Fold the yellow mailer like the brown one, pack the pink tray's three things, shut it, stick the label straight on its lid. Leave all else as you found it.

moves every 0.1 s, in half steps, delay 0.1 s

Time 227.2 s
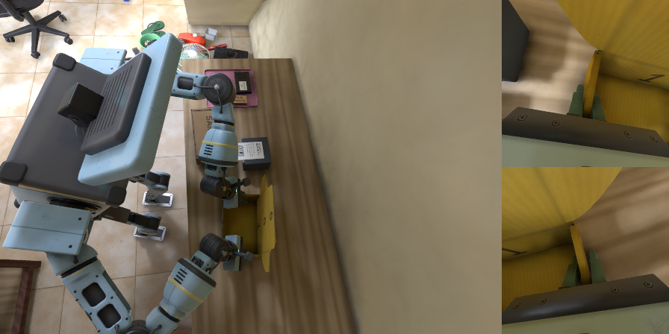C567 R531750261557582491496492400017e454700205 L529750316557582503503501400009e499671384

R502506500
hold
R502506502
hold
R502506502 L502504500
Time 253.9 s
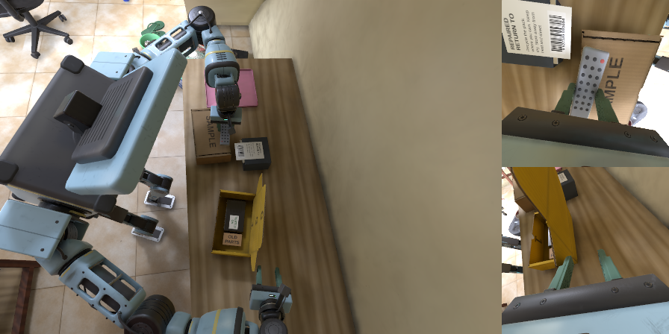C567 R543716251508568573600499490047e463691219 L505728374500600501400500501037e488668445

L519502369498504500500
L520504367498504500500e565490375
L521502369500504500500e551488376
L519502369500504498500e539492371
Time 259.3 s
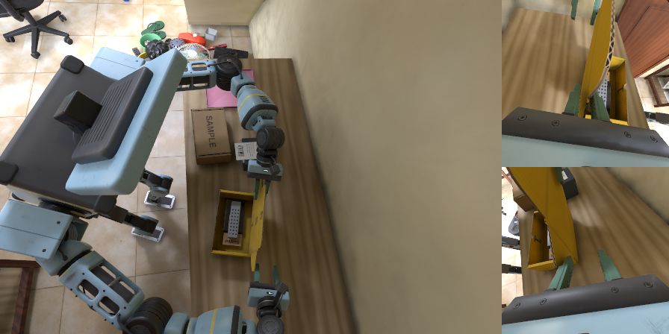C567 R542718253508568573600499490046e462693218 L536716306493567426400500509018e505685415

hold
L500498502500500500482
hold
L500500500
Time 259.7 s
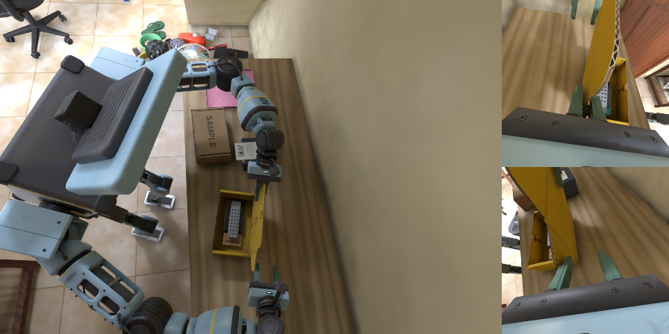C567 R542718253508568573600499490047e462693218 L536716306493567426400500509003e505685415

hold
R496500501
R481502498 L500504500
R465502497 L500508500
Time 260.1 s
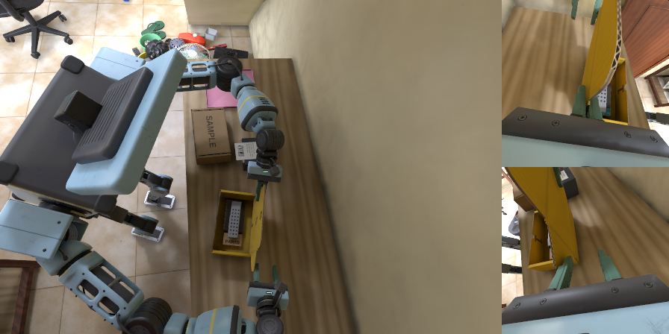C567 R540718253508568573600499490046e460694216 L536716306493567426400500509002e505685415

R456500503 L500510500
R456500516
R461500527
R469500537 L506510501
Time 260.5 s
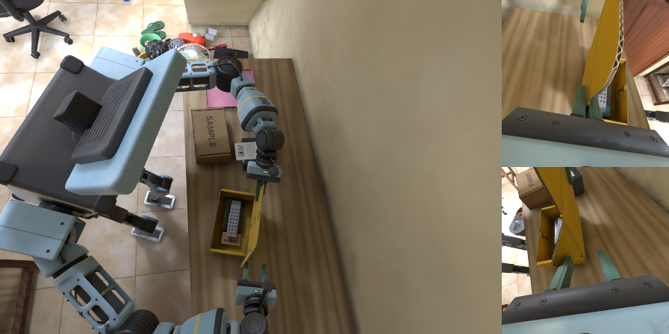C567 R531718256508568573599499490046e452699209 L536716306492567426401500511003e505686414

R479502543
R488502548e500502500
R500502545
R509500541
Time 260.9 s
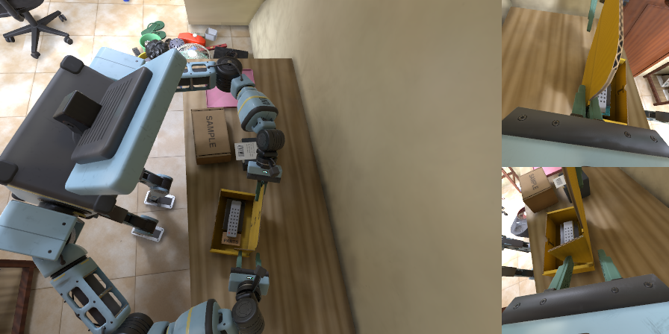C567 R528718265508568573600499490047e451700208 L536716306493567426400500509003e505686415

R514502534
R516500527500500500475
R515500523
R513500522500502500460
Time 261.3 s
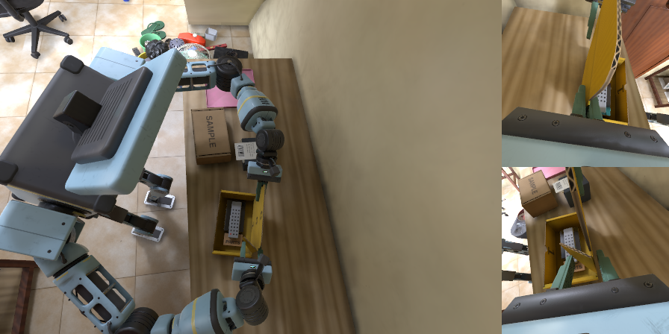C567 R531718271507568573600499491028e455700212 L536716306494567426400500508002e505685415

R508502517 L500506500
R503502512500500500500 L502502500500498500540
R502506510 L502502500500496500540
R501510506 L500498502500498500534
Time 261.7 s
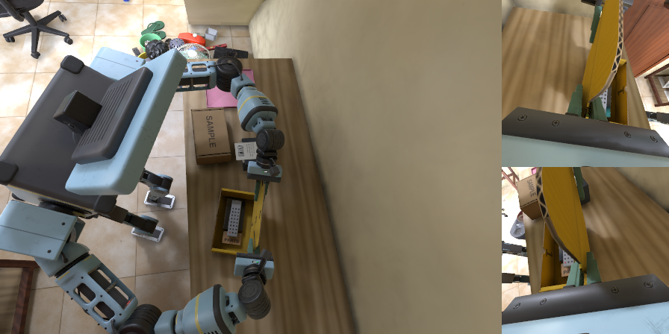C567 R532718273507568573600499491007e456700213 L536716306493567426400500509026e505686415

L502482518
R500512500 L504464538
L506448558
L512440567e483474547
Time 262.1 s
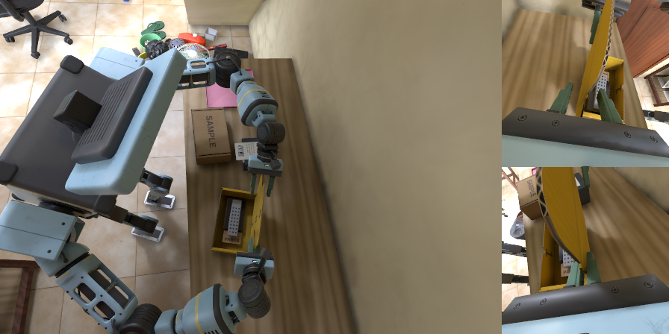C567 R532718273508567573600499491007e456700213 L537709313494567426400500509046e503683421

L537454559e491480524
L561480546e500494500
L559526526e504514489
L543562509e505526487
